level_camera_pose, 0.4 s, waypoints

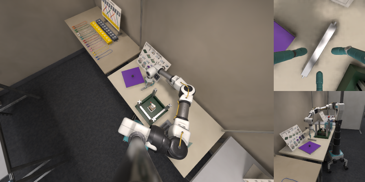R 128 1078 492, 0 100 -1, 47 -1 -88, 59, tips 0 -36 199, 31 18 200, -31 18 199. Base. Head 24 69. Camera 1994, 0 93 36, 100 0 0
R532770373500600499547499412059t500500500i500500500m500500500 B500500500 E500500

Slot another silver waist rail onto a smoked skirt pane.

R532776373500600499547500412059i499500500m501500500
